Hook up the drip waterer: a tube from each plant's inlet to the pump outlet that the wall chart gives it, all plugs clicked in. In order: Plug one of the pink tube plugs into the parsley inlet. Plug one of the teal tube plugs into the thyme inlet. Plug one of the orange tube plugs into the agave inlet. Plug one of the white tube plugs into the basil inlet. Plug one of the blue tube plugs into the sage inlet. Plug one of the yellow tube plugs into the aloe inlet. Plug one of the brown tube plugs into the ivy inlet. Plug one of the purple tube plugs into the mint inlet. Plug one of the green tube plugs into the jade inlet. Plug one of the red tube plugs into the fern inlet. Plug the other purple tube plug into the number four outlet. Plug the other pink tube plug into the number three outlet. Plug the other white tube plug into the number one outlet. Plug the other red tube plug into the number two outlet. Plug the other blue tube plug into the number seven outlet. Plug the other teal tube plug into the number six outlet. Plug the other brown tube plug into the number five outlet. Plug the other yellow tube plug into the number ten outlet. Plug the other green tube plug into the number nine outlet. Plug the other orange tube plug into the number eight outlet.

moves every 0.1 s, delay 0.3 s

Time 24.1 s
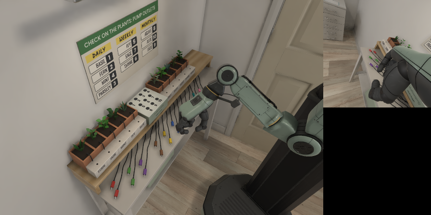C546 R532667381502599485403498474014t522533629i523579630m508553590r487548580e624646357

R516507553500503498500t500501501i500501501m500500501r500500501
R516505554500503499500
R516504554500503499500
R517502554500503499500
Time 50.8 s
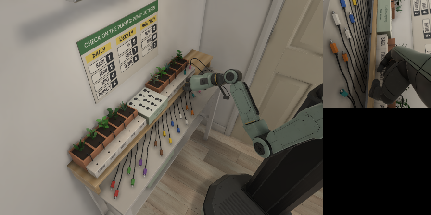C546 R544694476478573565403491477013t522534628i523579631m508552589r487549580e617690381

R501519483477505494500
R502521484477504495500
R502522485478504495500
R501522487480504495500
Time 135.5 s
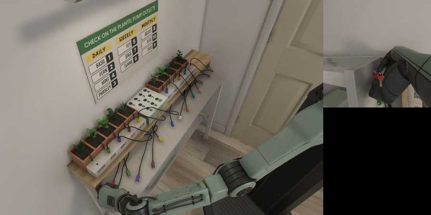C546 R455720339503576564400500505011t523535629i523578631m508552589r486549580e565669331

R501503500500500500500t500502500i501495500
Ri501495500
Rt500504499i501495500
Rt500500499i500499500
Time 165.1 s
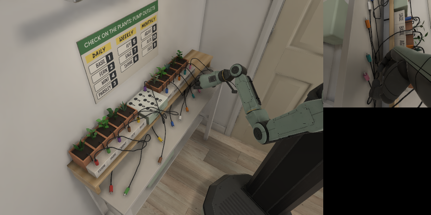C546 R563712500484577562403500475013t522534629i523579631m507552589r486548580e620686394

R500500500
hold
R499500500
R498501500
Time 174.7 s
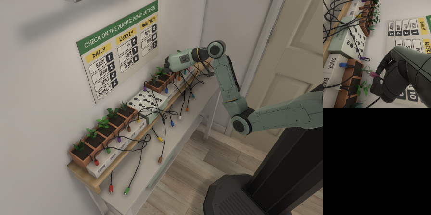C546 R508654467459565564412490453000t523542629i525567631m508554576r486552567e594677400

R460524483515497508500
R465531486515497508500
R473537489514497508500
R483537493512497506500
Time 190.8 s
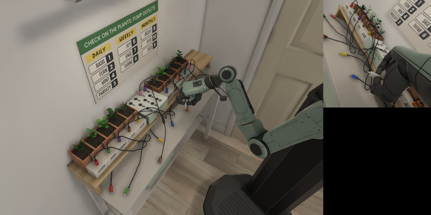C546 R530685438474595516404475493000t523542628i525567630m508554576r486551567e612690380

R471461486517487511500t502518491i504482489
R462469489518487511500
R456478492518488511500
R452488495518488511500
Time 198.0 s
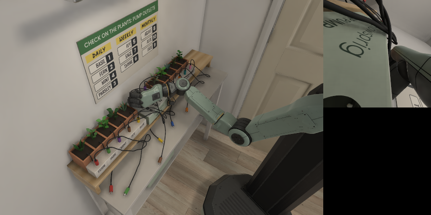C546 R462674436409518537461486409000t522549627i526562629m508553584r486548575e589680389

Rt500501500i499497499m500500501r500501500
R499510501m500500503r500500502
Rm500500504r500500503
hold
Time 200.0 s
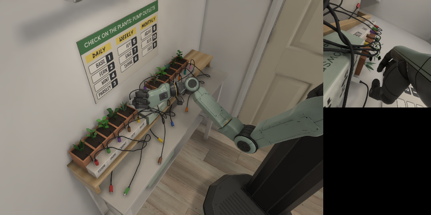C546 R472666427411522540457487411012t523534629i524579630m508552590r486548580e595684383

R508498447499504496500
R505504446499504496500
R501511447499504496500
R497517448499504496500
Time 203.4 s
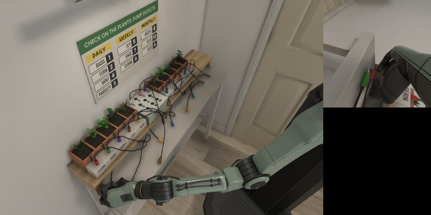C546 R449716344444547568423500437012t523534629i524579630m508552590r486548580e587685344

R496506500505512504500t500501500
R497506499504508503500t500504500i500496500
R499504499t500505500i500495500
R500503500i500495500
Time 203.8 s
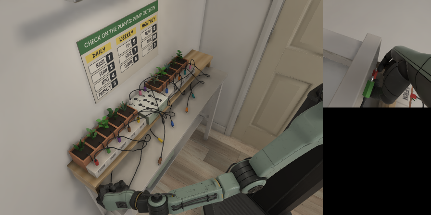C546 R447718345456537582412500453012t523534629i524579630m508552590r486548580e581681339

Ri501495500
Ri501495500
R500501500500501500500t500501500i501495500
Rt500499499i500499499
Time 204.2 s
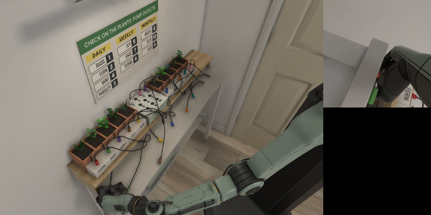C546 R447719345459534585410499457005t522538629i524574630m508552590r486548580e577679336

Rt501506496i501493496m500500497r500500498
Rt502514493i503487493m500499496r500500496
R501500500t502517491i503485491
R502500498i502487493m500500496r500500496
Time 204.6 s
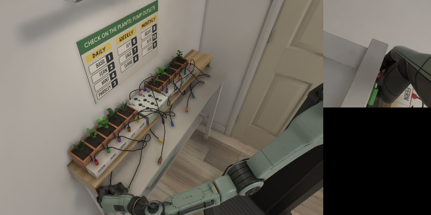C546 R447720345460534585409499458004t522538629i524570630m508552590r486548580e576678336

R503500495t502518491i502484492m500500496r500500497
R504499492500504500500m500500496r500500497
R505499489500510500500m500500496r500501497
R504499489500513499500i503485492m500500496r500501497
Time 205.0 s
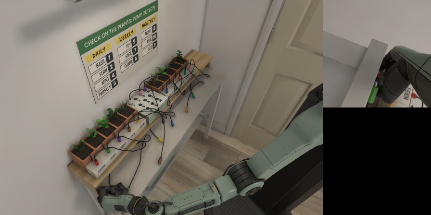C546 R447719345460534585409499458001t522540628i525568629m508552584r486548575e577679336

R503499490500512499500t503519490i503484491m500500496r500501497
R503499492500512500500m500501497r500501497
R503499493500512500500
R502500493500511500500m500502499r500501498
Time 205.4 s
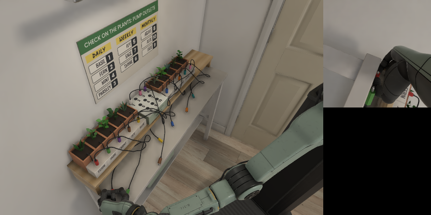C546 R450719341473534590404500471001t522540629i525568630m508552579r486549571e572674331

R500502494500508500500
R501501496500506499500
R503499498499505499500e477465487
hold
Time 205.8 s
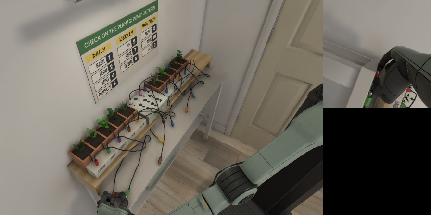C546 R451719338488534593401499487001t522540629i527568630m508553576r486551568e561662323

R501499499
Rt504516491i501486492m500500499r500501499e497497499
R500500500500500500500t503512494i500490495m500501498r500502499
Rt503511495i499491496r500501499
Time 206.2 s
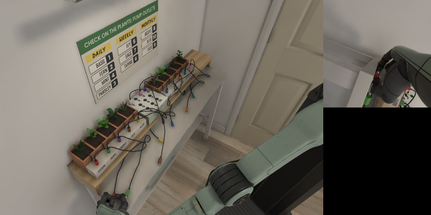C546 R452719337493534594400499493001t522540629i527568630m508554576r486551567e553650318

Rt503509495i499493496
Rm500499501
R500499500i501494497r500500501
hold
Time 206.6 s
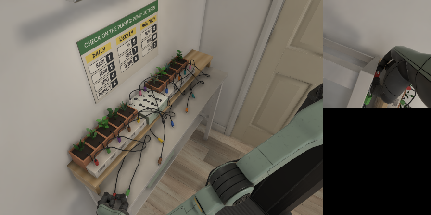C546 R452719337493534594400499493002t523540629i525568630m508555575r486552566e552648317

hold
R501500497e510517503
R503500494499499500500e521532507
R506500491498497500500t500510495i501493497e527535508
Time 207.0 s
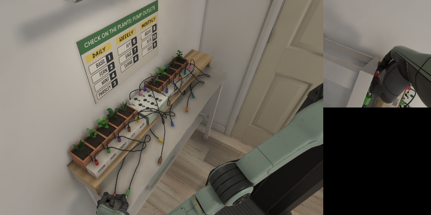C546 R452719337493534594400499493002t524540629i525568630m508554576r486552567e552648317

R508499488497496500500t501512494i502491496
R509500487497496500500t501514493i502489494
R509500487497496500500t501512494i502491495
R506501490498497500500t500505498i500496498
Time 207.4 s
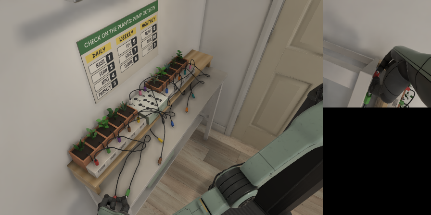C546 R454719334491537592400500490001t524540629i525568630m508554576r486552567e559659319

R503502495499498500500t500499500i500499500
R501502498i500501500
Rt500499500
R500498500497500499500t501499500i500501500
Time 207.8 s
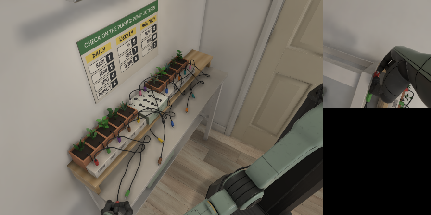C546 R457719329486541590401499485002t524540629i525568630m508554576r486552567e568667321

R500495501493500499500t501498500i500502500
R500493502486500498500t500494500i499507500m500499502r500499502
R500491502480501497500t499493501i499509500m500499507r500498506
R500491502477501497500t498497500m500498509r500499506
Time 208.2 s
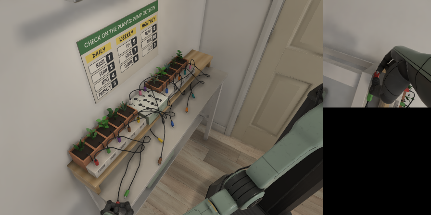C546 R457719328486544589401500485004t524538629i524570631m508554576r486552567e569669322

R501495503476500496500m500499509r500499506
R501498504475500496500t499502499m499500506r500499506
R500499504475501496500m499501504r500498505
R500499504475501496500r500499504
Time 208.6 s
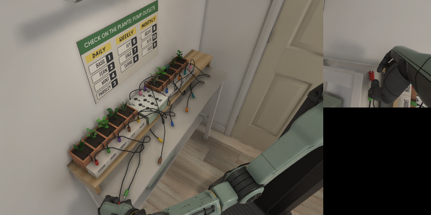C546 R457717328489569571401499485013t523533629i523578631m508552584r486551573e572673328

R501500504474501496500r500499502
R501500504474501496500m500500501
R500500505475500496500
R500501505475500496500
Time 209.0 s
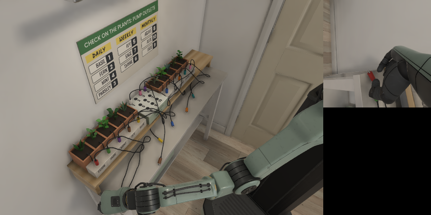C546 R458717328494591540401500486013t522534629i523579631m507552589r486549579e572676336

R500502504475501496500
R500501504480501497500
R500501503486501498500
R500501501492500499500
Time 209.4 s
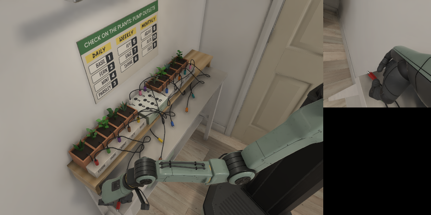C546 R458718328500600503401500486012t522534629i523579631m508552589r486548580e571676345

hold
hold
hold
hold
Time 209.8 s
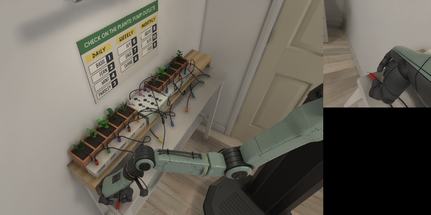C546 R458718328502599485401500486012t522534629i523579631m508552589r486548580e571676350

R501500501499503500500
R502500501498506500500
R503500500497509500500
R503500500497511500500
R503501500498509500500
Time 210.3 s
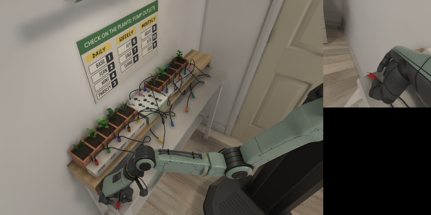C546 R459718329502599484401500489012t522534629i523579631m508552589r486548580e571677350

R501500500499506500500
R500500500499504500500
hold
hold
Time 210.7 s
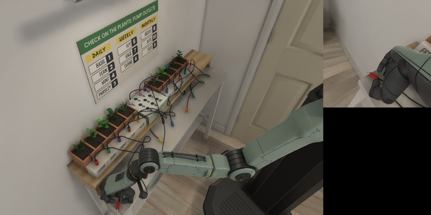C546 R460718328499598480400500503012t522534629i523579631m508552589r486548580e574679350

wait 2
R500501500500499499500
R499503500
R498506500500499500500
R498507500500498501500t500501500i500498500
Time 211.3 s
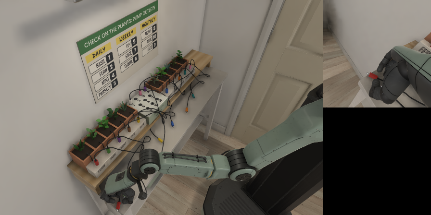C546 R460718328499598479400500505012t522534629i523579631m508552589r486548580e575679349

R498507500t500504500i500495500
R499507500
R500504500t500503500i501495500
R500502500t500502500i501495500
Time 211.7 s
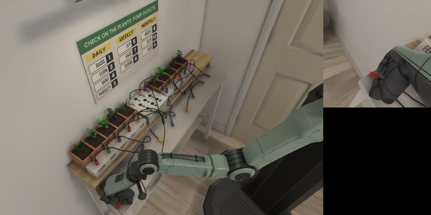C546 R459721328500598479400500503011t522535629i523578631m508552589r486548580e574679350

Ri501495500
Rt500502500i500495500
Rt500502500i500495500
Rt500502499i500497498
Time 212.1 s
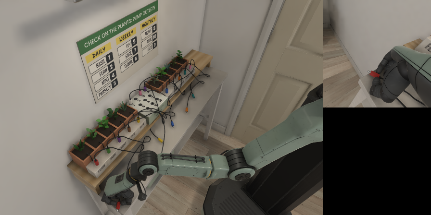C546 R458722328499598479400500503004t522539629i524572631m508552589r486548580e574679350

Rt501509495i502491494m500500497r500500497
Rt501508496i502492495m500500496r500500496
R500499499t500506498i501494498
R500497499m500500497r500501497
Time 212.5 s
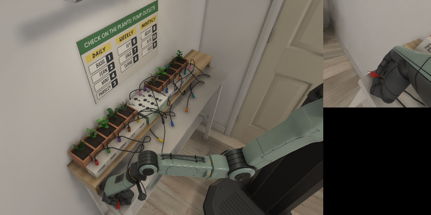C546 R458722328499598479400500503002t522540629i524569631m508552589r486548580e574679350

R500495500m500500497
R501493500t501503498i501496498
R500493500
R500495500t501506498i501494497
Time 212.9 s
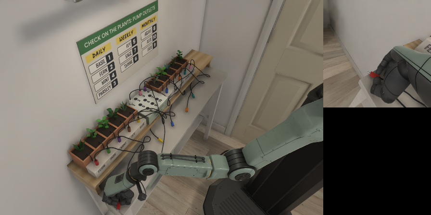C546 R459722328500598479400500503000t522541628i525567631m508552584r486549575e574679350

R500497500r500500499
Rt501507498i501493497
Rt500508497i501492496m500501498r500501498
Ri502491496m500500497r500501497
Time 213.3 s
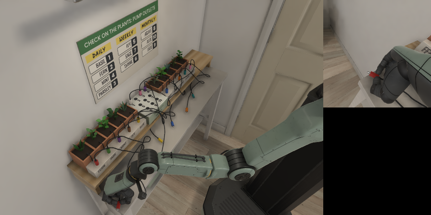C546 R459719328499598479400500503000t523541628i525567630m508552583r486549574e574679350

R500499500t501509496m501500496r500501497
R500492501503499501500m500500497r500501497
R500483503506497503500i501491495m500501497r500501497
R501470507510495505500
